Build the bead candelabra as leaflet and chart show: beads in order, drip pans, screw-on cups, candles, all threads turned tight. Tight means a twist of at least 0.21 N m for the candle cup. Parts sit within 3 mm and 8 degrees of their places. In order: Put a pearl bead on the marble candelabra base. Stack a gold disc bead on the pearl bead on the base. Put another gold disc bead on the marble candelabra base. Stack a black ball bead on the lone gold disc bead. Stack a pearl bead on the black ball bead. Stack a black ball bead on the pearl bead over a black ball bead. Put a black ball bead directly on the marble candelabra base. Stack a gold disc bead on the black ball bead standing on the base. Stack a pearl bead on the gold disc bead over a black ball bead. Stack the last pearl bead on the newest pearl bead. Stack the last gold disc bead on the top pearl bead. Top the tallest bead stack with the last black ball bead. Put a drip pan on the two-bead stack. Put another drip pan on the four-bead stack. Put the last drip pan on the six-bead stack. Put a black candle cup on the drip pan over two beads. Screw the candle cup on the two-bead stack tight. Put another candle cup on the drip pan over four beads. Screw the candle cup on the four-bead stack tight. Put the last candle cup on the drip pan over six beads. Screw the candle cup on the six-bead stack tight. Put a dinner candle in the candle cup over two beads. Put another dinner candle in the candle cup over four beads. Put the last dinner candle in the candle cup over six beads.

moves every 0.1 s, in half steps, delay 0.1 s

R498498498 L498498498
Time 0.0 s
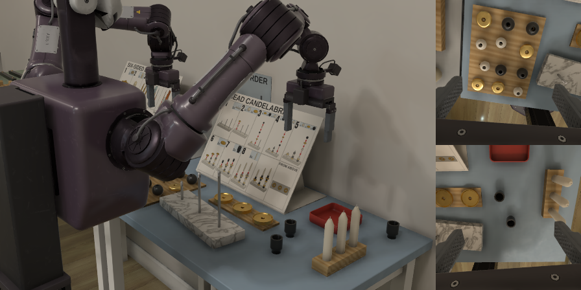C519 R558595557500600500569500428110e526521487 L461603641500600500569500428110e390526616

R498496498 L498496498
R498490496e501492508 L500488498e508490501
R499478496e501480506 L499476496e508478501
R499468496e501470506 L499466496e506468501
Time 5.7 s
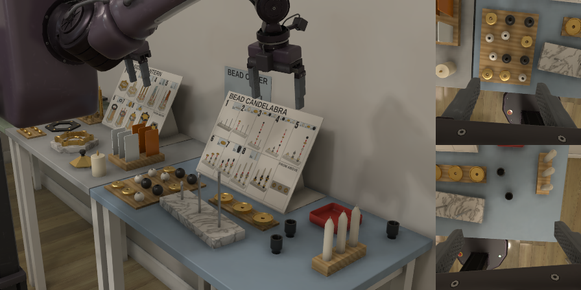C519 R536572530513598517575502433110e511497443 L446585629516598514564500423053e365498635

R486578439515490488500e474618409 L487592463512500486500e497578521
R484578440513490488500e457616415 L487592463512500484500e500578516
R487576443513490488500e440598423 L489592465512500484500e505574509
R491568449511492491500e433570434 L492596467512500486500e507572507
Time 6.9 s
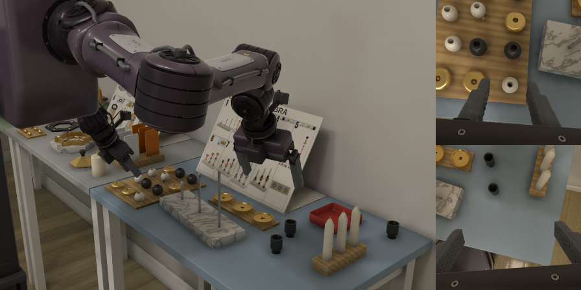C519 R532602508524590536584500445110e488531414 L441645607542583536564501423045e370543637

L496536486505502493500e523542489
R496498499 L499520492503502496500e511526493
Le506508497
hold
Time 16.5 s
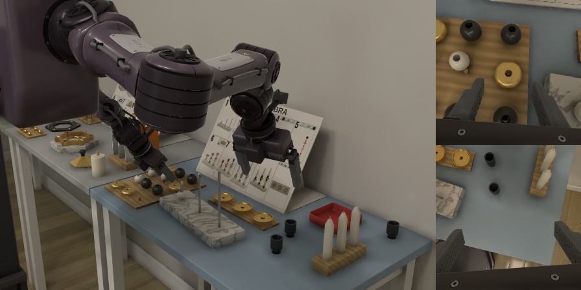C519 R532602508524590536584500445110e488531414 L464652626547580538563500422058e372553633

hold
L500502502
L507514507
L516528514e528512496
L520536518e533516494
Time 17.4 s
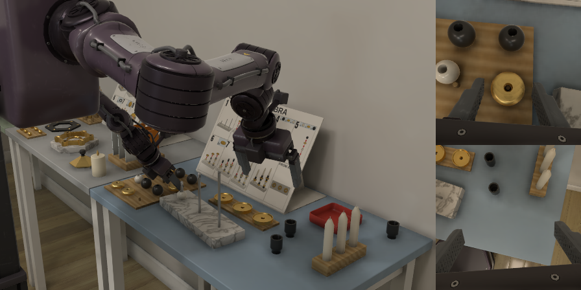C519 R532602508524590536584500445110e488531414 L470662631547580538563500422058e380558631

L500506502
hold
hold
hold
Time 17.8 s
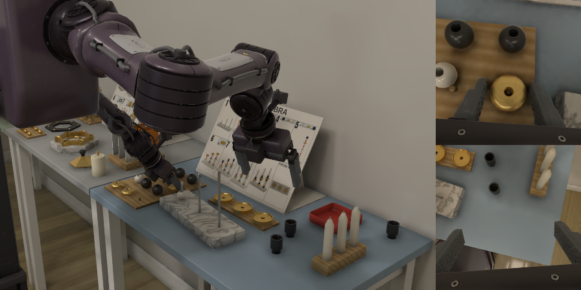C519 R532602508524590536584500445110e488531414 L470663631547580538563499422043e381558631

hold
hold
L498500500500500500492
hold
hold
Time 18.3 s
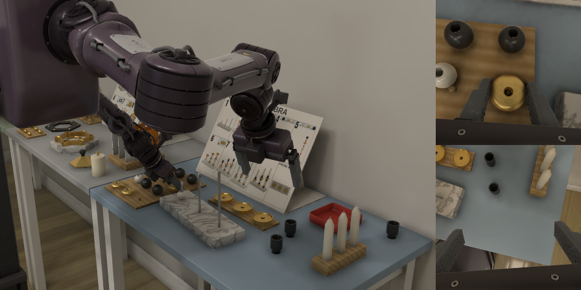C519 R532602508524590536584500445110e488531414 L471663631547580538563500422043e381558631

hold
L498472498
L499444492
L508430467
L514432438e507490505
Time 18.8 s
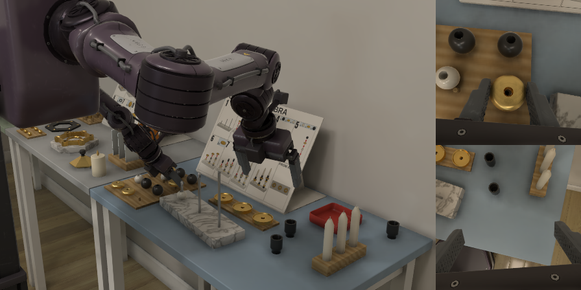C519 R532602508524590536584500445110e488531414 L471654628547580537563499422043e378555632

L520438421e522500499
L523450414500498500500e527516490
L522460423e528524486
L518466435
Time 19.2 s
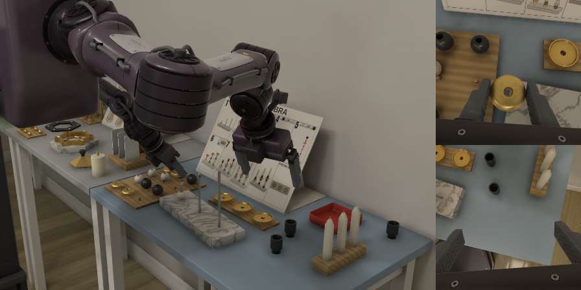C519 R532602508524590536584500445110e488531414 L475643612547580538564499423043e383557631

L510474454
L504484469
L502492486
L499496496
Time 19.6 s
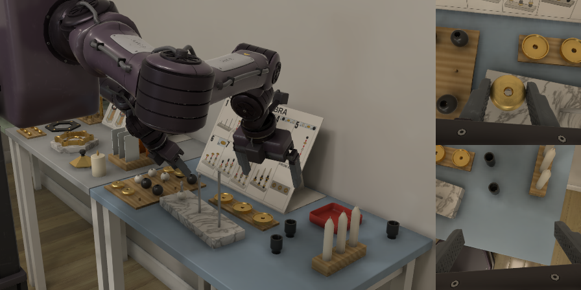C519 R532602508524590536584500445110e488531414 L478638602547580538564499423043e385561629

hold
hold
L496516499500500498500
L494530497499500496500
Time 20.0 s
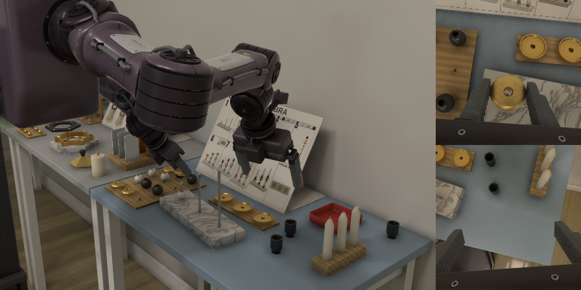C519 R532602508524590536584500445110e488531414 L478639602547580538564499423043e385561629

L496528499
L496524501
L498526500
L498532500e516500498
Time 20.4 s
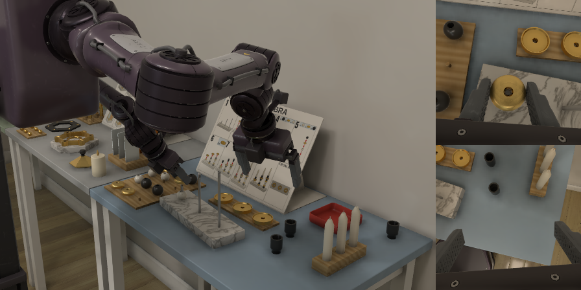C519 R532602508524590536584500445110e488531414 L478646602548579538564498423043e387560629

L496530501e516500498
L496524501498500498513
L496516501
L498506500500500500500
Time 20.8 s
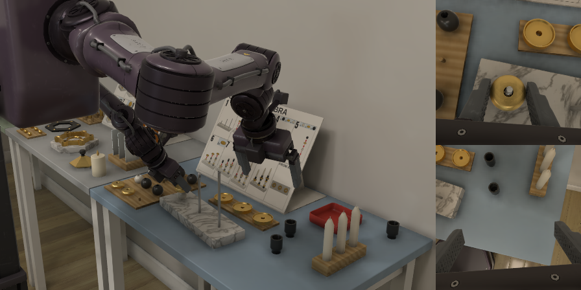C519 R532602508524590536584500445110e488531414 L478652602548579537564497423043e390561628

L498502498
hold
hold
hold
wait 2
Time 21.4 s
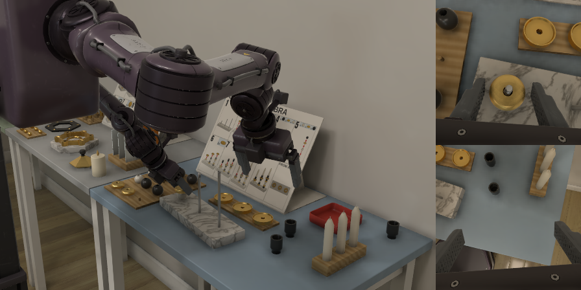C519 R532602508524590536584500445110e488531414 L478652602548579537564498423056e390561628

L483476492
L470456488500500500503
L460456517
L457464554e447460525
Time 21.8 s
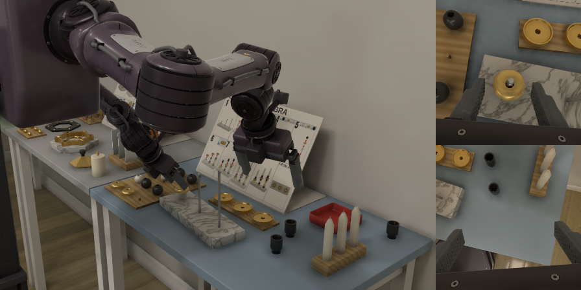C519 R532602508524590536584500445110e488531414 L473645602548579537564498423056e384558631

L460480584e448454523
L468496597500500502500e452458518
L471504603e457466512
L473508600e461472507
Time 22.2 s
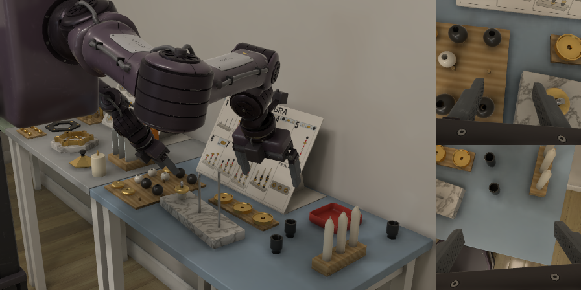C519 R532602508524590536584500445110e488531414 L465643626547580538564499423059e373548635

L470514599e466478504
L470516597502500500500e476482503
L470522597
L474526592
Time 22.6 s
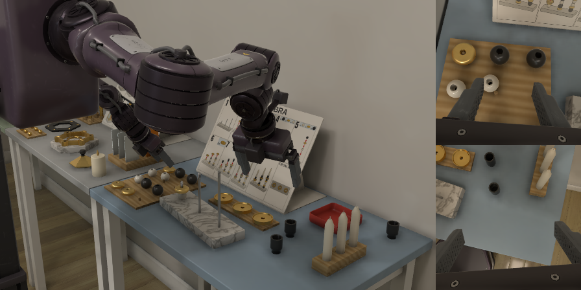C519 R532602508524590536584500445110e488531414 L460647645547580538564499423059e366544636

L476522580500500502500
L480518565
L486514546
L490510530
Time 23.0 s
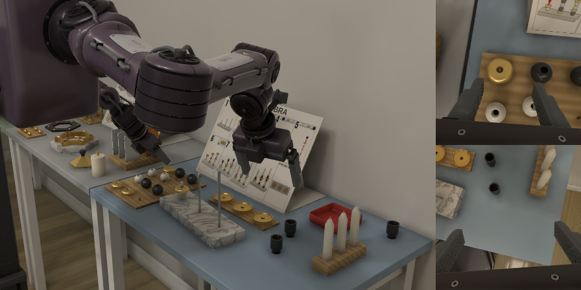C519 R532602508524590536584500445110e488531414 L456652661546580538564500423059e366545635

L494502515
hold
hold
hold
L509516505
